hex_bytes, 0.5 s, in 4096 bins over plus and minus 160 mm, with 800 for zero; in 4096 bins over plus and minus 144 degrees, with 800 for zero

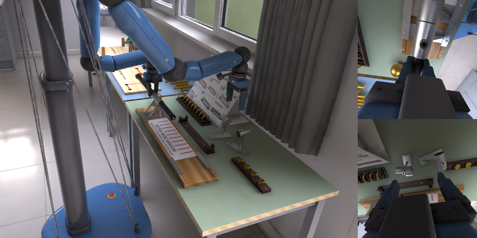R 281 577 1277, 0 100 0, 38 0 -92, 94. L -117 671 1569, -1 100 -1, -93 -1 -38, 27. Base. Camera 781, 2 46 89, 100 -4 0

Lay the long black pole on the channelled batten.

8008008008008008000008017FF8068008008005B7800800800
